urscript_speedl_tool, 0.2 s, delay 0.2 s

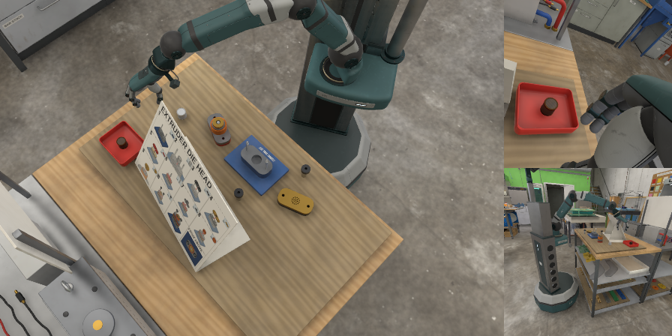R -308 1159 717, 2 99 -13, -99 1 -11, 49, tips 15 15 124, 21 79 126, 4 79 125. Base. Camera 2137, 1 92 39, 100 -1 0

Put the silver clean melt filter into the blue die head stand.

speedl(in_tool([-0.049, -0.137, 0.175, 0.01, -0.21, -0.25]), a=5)
rq_move(124)
set_thumb([0.000, 0.000, 0.000])
set_index([0.000, 0.000, 0.000])
set_middle([0.000, 0.000, 0.000])
set_base([0.000, 0.000, 0.00])
